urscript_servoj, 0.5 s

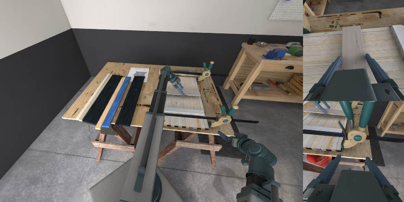R joints -18 3 23 29 -47 -39, 586 89 91, 54 54 -64, 71 -70 0, 80. L joints 41 156 162 40 -86 -86, 708 535 62, 48 -44 -76, -68 -73 0, 77. Torso joints 605. Camera 13 66 710, 44 57 -69, 79 -61 0
servoj([-0.3071, 0.003, 0.023, 0.5058, -0.8218, -0.6883]) # right
rq_move(0) # right
servoj([0.7129, 0.156, 0.162, 0.7067, -1.4987, -1.4958]) # left
rq_move(10) # left
set_torso([0.605])

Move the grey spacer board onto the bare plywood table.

servoj([-0.3072, 0.002, 0.022, 0.5068, -0.8207, -0.6888]) # right
servoj([0.7808, 0.127, 0.134, 0.6759, -1.3276, -1.2976]) # left
rq_move(51) # left
